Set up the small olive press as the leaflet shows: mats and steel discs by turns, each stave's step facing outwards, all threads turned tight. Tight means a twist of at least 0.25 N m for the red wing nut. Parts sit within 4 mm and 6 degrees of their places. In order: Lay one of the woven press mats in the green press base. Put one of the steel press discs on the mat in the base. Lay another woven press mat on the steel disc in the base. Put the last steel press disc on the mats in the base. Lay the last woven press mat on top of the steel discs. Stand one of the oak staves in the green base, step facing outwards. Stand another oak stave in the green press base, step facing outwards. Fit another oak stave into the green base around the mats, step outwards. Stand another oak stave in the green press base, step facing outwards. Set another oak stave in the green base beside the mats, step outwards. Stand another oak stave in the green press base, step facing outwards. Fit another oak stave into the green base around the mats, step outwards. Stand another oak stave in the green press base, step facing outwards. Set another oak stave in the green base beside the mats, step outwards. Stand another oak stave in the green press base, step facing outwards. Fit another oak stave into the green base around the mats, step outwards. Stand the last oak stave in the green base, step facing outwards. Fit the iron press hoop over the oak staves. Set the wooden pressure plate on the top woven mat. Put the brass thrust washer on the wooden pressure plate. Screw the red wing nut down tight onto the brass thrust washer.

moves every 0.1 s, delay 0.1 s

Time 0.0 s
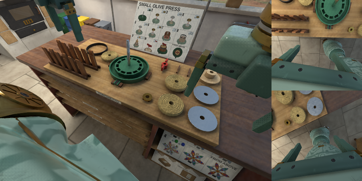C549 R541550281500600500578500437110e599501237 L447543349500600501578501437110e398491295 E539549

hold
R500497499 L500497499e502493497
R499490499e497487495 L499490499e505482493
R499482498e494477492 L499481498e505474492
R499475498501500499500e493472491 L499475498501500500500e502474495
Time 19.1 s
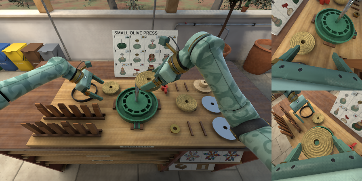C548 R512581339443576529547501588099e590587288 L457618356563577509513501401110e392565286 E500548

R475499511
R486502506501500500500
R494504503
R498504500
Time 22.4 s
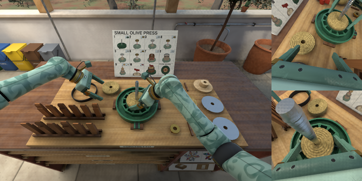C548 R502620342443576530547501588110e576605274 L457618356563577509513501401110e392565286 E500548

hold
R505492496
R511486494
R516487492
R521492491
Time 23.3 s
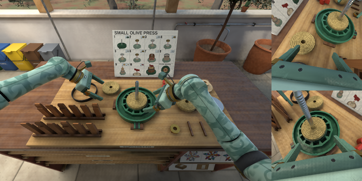C548 R521614335443576530547500588110e591604268 L457618356563577509513501401110e392565286 E500548

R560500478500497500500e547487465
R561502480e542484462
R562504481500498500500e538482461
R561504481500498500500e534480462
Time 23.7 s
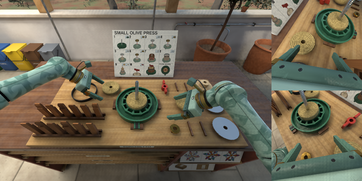C548 R547615326442576528544500590110e610599253 L457618356563577509513501401110e391565286 E500548

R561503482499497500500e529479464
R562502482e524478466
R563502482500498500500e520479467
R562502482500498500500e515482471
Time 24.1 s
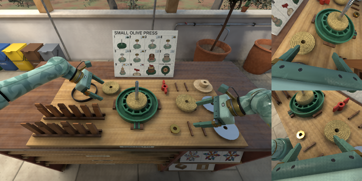C548 R572616318441576526541501591110e623590237 L457618356563577509513501401110e391565286 E500548

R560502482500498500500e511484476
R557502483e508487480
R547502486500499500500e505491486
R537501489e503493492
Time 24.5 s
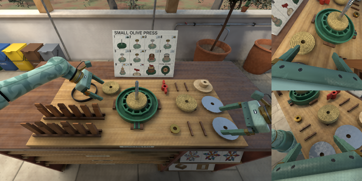C548 R597617311440576525539501592110e628583226 L457618356563577509513501401110e391565286 E500548

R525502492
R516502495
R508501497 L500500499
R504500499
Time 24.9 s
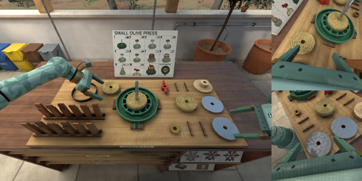C548 R606618308439576525539501592110e628582224 L457618357563577509513501401110e392565287 E500548

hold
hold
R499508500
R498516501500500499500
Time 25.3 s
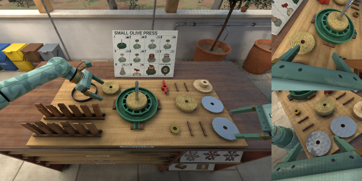C548 R607618308440576525539501592110e629581224 L457618356563577509513501401110e391565286 E500548

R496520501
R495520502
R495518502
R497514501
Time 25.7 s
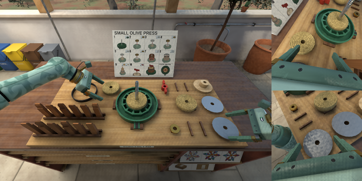C548 R605625309440576525539501592110e626585224 L457618356563577509513501401110e391565286 E500548

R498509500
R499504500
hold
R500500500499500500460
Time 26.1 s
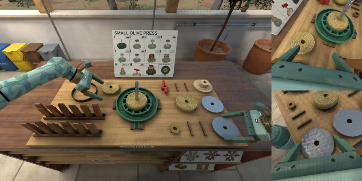C548 R604630309440576525539500592110e624588225 L457618356563577509513501401110e391565286 E500548

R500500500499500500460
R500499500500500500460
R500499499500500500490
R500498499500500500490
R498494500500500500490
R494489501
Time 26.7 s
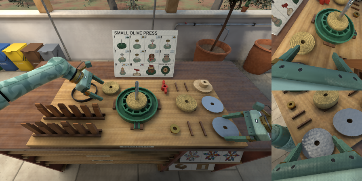C548 R604630309440576524539501592101e625588225 L457618356563577509513501401110e391565286 E500548

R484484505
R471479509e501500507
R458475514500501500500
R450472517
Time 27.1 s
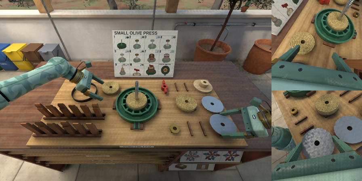C548 R597624312440577524539501592101e625586226 L457618356563577509513501401110e391565286 E500548

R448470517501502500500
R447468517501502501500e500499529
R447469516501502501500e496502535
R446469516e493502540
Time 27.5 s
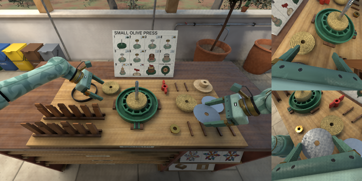C548 R576612319441577526541501591101e626585236 L457618356563577509513501401110e391565286 E500548

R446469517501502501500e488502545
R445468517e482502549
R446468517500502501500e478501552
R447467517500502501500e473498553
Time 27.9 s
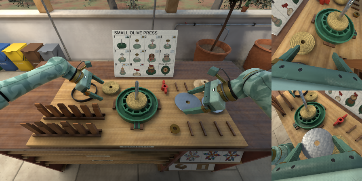C548 R553600326442577527543501590101e622586255 L457618356563577509513501401110e391565286 E500548

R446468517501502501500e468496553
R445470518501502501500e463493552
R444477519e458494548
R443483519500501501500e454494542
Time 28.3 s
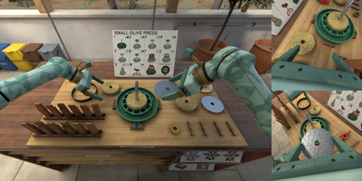C548 R530587333443576529546501589101e609584277 L457618356563577509513501401110e391565286 E500548

R448489518e455495533
R455493515501501500500e460496524
R466496511
R475498508
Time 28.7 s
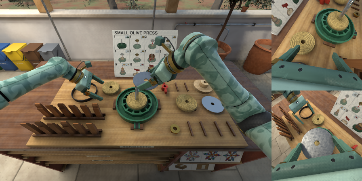C548 R509583340443576530547501588101e591582291 L457618356563577509513501401110e392565286 E500548

R486501505
R493503502
R498503501
hold
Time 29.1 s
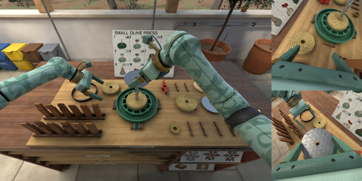C548 R501583343443576530547500588101e584582294 L457618356563577509513501401110e392565286 E500548

R500500499
hold
hold
hold
R502502499
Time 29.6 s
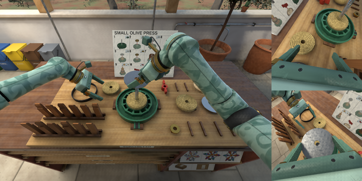C548 R501584343443576530547500588101e584582294 L457618356563577509513501401110e391565286 E500548

R502505498
R502508497
R501510498
R501513499
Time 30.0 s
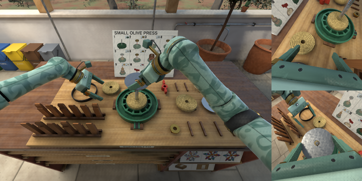C548 R502587342443576530547500588101e585584293 L457618356563577509513501401110e391565286 E500548

R500516499
R500525499e498517488
R501534499e497522483
R501539499e497522480
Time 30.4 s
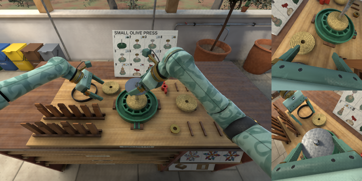C548 R502596342443576530547500588101e584589289 L457618356563577509513501401110e391565286 E500548

R501541499
R500538498
R500533498
R501523499
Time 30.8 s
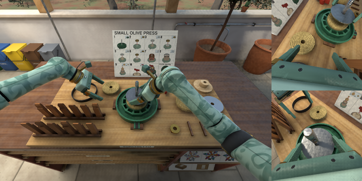C548 R502613343443576531547500588101e583597281 L457618356563577509513501401110e391565286 E500548

R501512499500499500510
hold
hold
hold
hold
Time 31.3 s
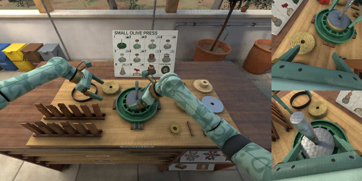C548 R502618342442576530547500588110e583600278 L457618356563577509513501401110e391565286 E500548

hold
R505493497 L503493511
R510487494 L506488524
R516487495 L508490533e528493524
R521492497 L509496534e533495525
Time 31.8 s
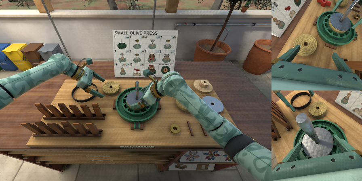C548 R504615341442576530547500588110e586599278 L458616361563577509513500401110e395564290 E500548

R533493496 L507503526e530499519
R547493495500499500500 L505508515e521503511
R556493495500498500500e540490481 L503507506
R560496496e540488478 L502505501
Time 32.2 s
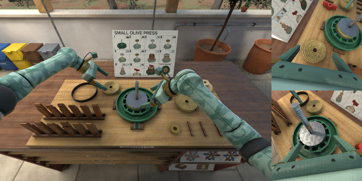C548 R518612340442576530546500589110e597596274 L461616372563577508513500401110e407563298 E500548

R562500499499498500500e537486477
R562504501499498500500e533486477
R563506502500498500500e529486478
R563506502500498500500e525486480
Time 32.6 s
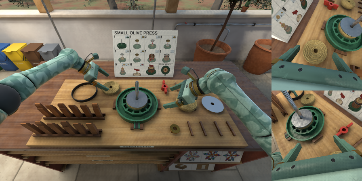C548 R544612339441576528544501590110e612591265 L461618372563577509513500401110e408564298 E500548

R563506502500498499500e521485483 L500499500
R562506502500498499500e517486487
R562505502500498500500e514487490
R561504502500498500500e511488494
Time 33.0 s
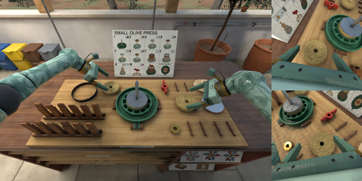C548 R570615340441576526541500591110e622585257 L461617373563577509513500401110e408564298 E500548

R559504502
R555504501500499499500
R546504501
R534503501
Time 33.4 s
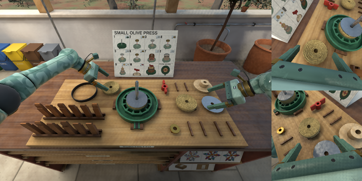C548 R595617341440576525539501592110e626580255 L461617373563577509513500401110e408564298 E500548

R522503501
R513502500
R507501500
hold
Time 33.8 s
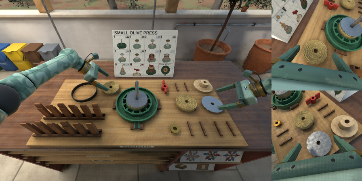C548 R606618342440576525539500592110e626578257 L461617372563577509513500401110e408564298 E500548

R501500500
hold
hold
hold
L500507499
